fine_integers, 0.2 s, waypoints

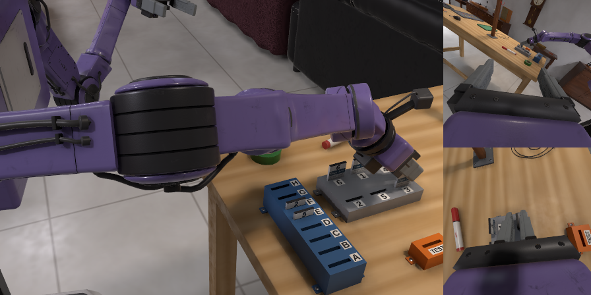R 752 -131 65, 71 16 -69, 21 -98 -1, 16. L 410 437 166, 61 -79 -7, -76 -61 22, 94. Camera 330 -683 547, 14 80 -58, 99 -17 1
75240,-13140,6542,-27925,-2972,-11963,1632,40969,43713,16579,17689,-6335,14808,9400

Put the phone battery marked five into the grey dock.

75243,-13129,6989,-27928,-2971,-11960,1632,40940,43729,16586,17705,-6315,14827,9400
